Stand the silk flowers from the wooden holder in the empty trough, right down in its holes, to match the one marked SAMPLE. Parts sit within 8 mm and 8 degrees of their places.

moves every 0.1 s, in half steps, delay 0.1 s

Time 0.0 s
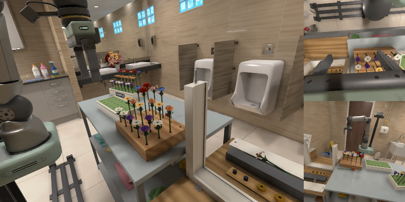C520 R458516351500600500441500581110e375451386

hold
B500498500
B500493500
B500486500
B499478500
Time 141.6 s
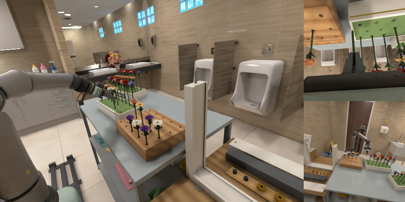C520 R439564455565561545443500582005e395518338

R447496589500494500500
R447502589502494500500
R449508591502494500500
R449512591500494500500
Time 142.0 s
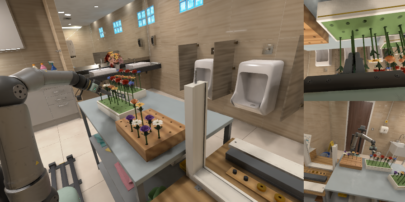C520 R427564475563561548439500579005e394521356

R451514590500496500500e483524586
R451514590500496500500e479530588
R453518586
R459524580500498500500
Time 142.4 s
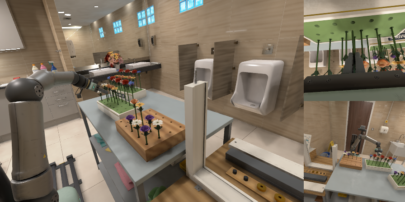C520 R417568495562561549438500578005e390527376

R471526557
R484522529
R495512510
hold
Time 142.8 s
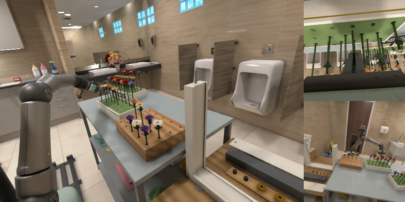C520 R412572503562561549437501578005e388532384

R500500500500500502500
hold
hold
R500512498
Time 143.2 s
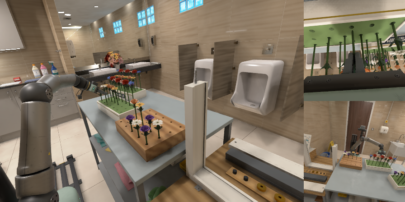C520 R412572503561562549437500578005e388532384

R500524498
R500534500
R500542500
R500546500
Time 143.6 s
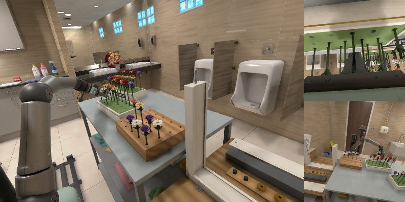C520 R412579503561562549437500578005e388532385

R500542500
R500532500
R498522500
R500510500
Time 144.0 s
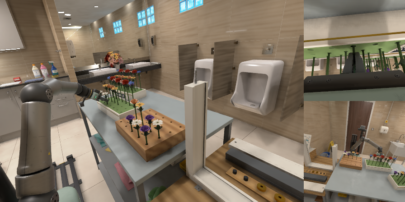C520 R412587503561562549437500578005e387533386

hold
hold
R500500502500500500523
hold
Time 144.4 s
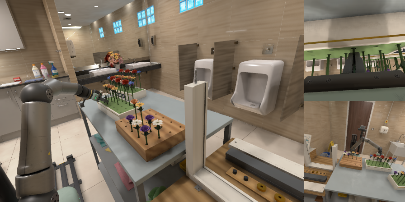C520 R412587503561562549437500578010e387533386

hold
hold
hold
hold
R489490491
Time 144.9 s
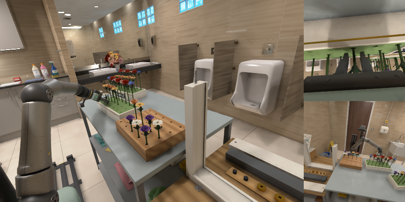C520 R412587503561562549437500578028e387533386

R478480482
R476474472
R479476462
R487478437500502500500
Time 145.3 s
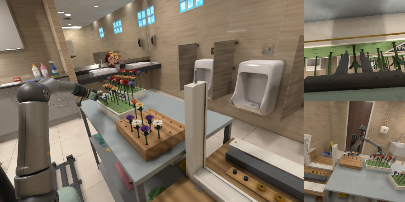C520 R408583498561562549437500578028e387530380

R497484414
R512488403500502498500
R528492399500504498500
R542494400
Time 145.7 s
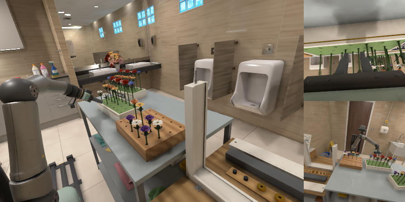C520 R409580479562561549438500578028e389522361

R550496401
R554498403500502500500
R554498405
R556498407500504500500
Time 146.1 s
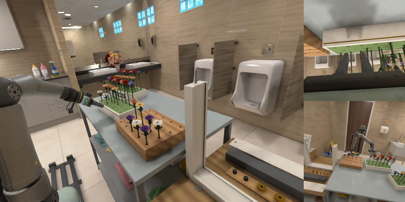C520 R419579457563560549439500579028e394518339

R556498409
R558498409
R560498409500502500500e518514406
R560500409e518518408
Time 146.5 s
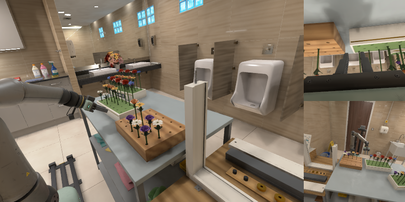C520 R432578437564560548440500580028e397520318

R561502411498502500500e512522411
R563502410e507528413
R567504414500504500500e505532417
R567508420500504500500e504532427
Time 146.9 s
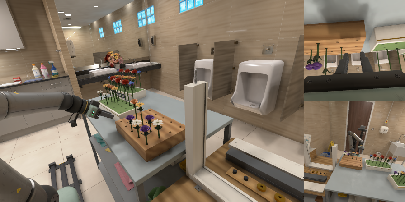C520 R446578416564560547441500581028e399526298

R570514428e501528440
R571520444498502502500e501518464
R567526464498504502500e501504490
R553528489
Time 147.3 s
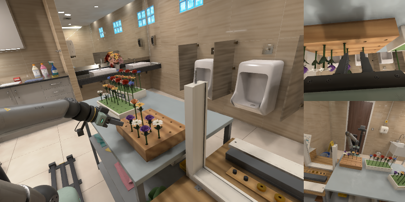C520 R461582402564561546442500582028e400530290

R539528509
R528526518
R521522516
R513512509
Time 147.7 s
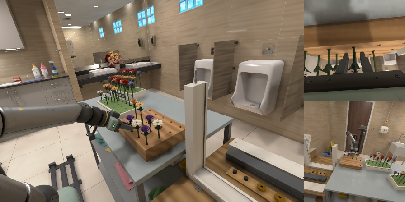C520 R469588404565561545443500582028e399526298

hold
hold
hold
R498500500500500500472
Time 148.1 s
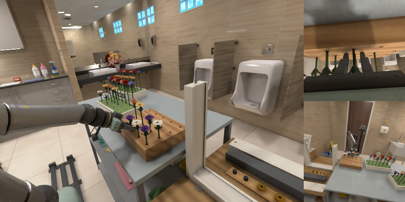C520 R471589404565561545443500582028e399526299

hold
R500500500
hold
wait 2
R500486500
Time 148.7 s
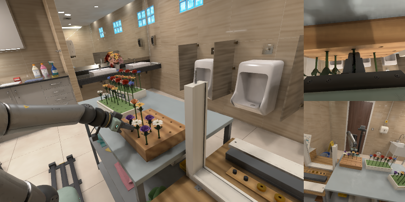C520 R471589404565561545443500582005e399526299

R500470500
R500458500
R500452500e514510481
R500448500e517510483
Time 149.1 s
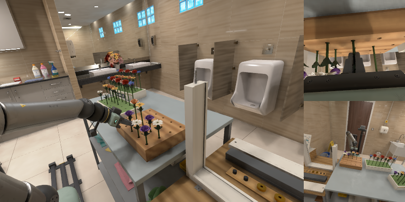C520 R470581404565561545443500582005e401528295

R498448502e513508489
R489450515
R479458534
R461468558498500500500
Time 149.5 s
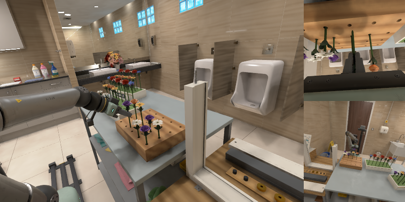C520 R468570408565561545443500582005e402527296

R446474575498500502500
R439480583e498474570
R439486583e498478570
R437488584500498500500e492480573
